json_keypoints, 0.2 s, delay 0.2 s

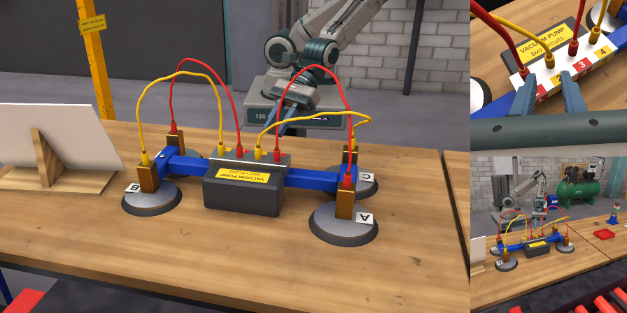R 604 30 158, 65 -43 -63, -55 -83 1, 29. Base. Camera 1528 135 606, -85 -19 -49, -19 98 -4
{"arm": {"points": [526.3, 81.7, 232.9, 617.5, 50.0, 157.5, 590.7, 9.5, 157.9]}, "base": [0.0, 0.0, 0.000]}

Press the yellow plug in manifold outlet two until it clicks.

{"arm": {"points": [540.5, 71.3, 219.2, 631.2, 37.1, 144.4, 603.5, -2.7, 144.9]}, "base": [0.0, 0.0, -0.001]}
